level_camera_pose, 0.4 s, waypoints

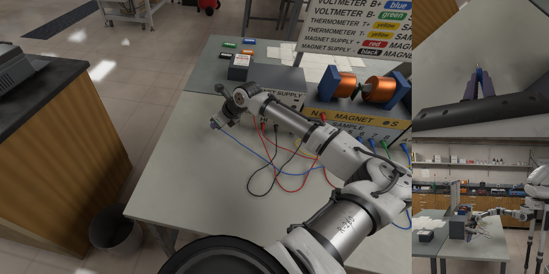R 36 551 548, -37 87 33, 65 -1 76, 12. Base. Head 12 49. Camera 595, 0 75 66, 100 0 0
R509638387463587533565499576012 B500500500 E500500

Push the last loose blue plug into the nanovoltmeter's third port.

R506626367468587537574499567000 E501499
